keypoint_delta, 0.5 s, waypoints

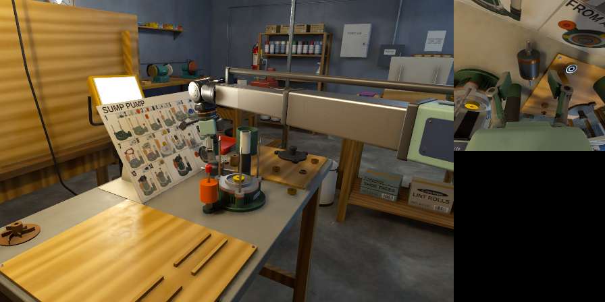R -36 344 954, 17 99 -2, 15 0 99, 68. Base. Camera 406, 1 32 95, 100 -2 0

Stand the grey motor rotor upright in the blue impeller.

R500548500500499500500500500 B501500500
